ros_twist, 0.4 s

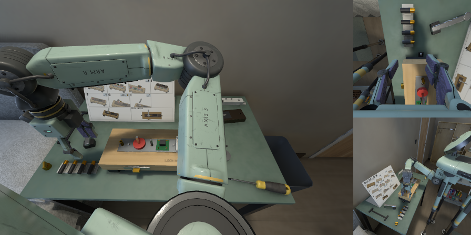R 334 386 156, 0 -1 -100, 94 35 -1, 65. Base. Head 22 48. Camera 229 29 535, 62 25 -74, 37 -93 0

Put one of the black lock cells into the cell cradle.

twist: {linear: {x: -0.109, y: 0.206, z: -0.066}, angular: {x: 0.00, y: 0.00, z: 0.00}}
gripper: {position: 0.065}
cmd_vel: {linear: {x: 0.000, y: 0.000}, angular: {z: 0.000}}
head: {pan: 0.00, tilt: 0.00}
